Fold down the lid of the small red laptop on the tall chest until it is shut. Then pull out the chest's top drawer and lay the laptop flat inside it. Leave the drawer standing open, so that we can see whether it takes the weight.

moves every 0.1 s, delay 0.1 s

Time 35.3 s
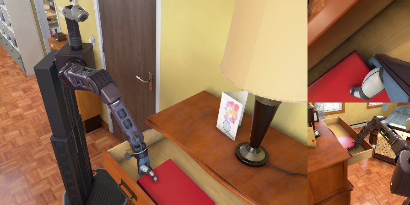C534 R499719429566543438466590527026t510519604i513558606m503557606r489556602l476556592e446626476

R491497508510500510500t502479500i503528497l499525495
R493497509510499510500t502490500i505519497m500513499l502517493
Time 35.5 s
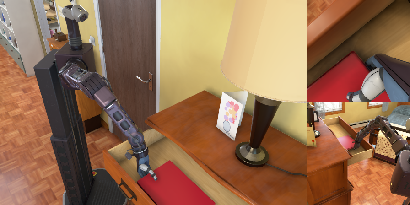C534 R497719430563551441461586533055t511504604i515574605m503568606r489570603l475576591e440628471

R493499511510499511500t501500500m500510499l502507496
R492501512510500511500i504510498m500505499l501500500
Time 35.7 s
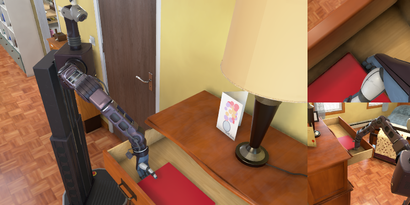C534 R496718431559559445455581538067t513498604i517579604m503576606r489578602l477582589e437629468

R491501511510500511500i502509499m500503499l499497501
R490501511509500510500
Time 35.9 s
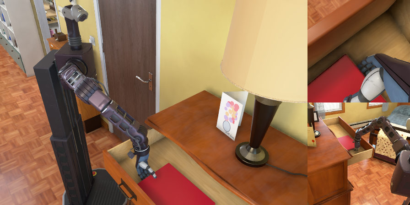C534 R495719434555567449449575543067t513500604i519580604m503579605r489579602l477582589e436631467

R490501511509500509500m501500500
R490501511508500509500i500506499m500499500
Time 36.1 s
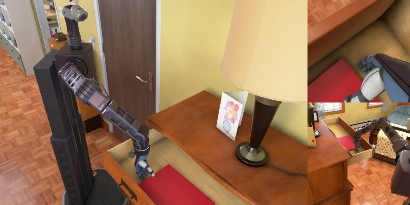C534 R493718435551572453445570546069t513500604i520582604m503580605r489579602l477579590e436632466

R490501511507500508500i499504499
R490501512505500506500i499502500
